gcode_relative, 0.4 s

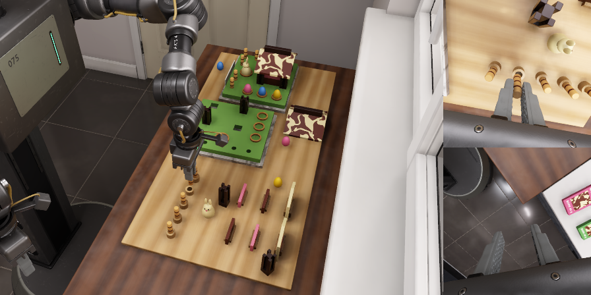R 339 -415 209, 0 0 -100, 94 -34 0, 40. L 527 -3 93, 0 0 -100, 4 -100 0, 12. Camera 857 -702 1006, -22 65 -73, 94 33 0

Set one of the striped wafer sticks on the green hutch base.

T2 G91 G1 X47.3 Y73.5 Z37.6 A0.0 B-0.2 C0.7 S11.6
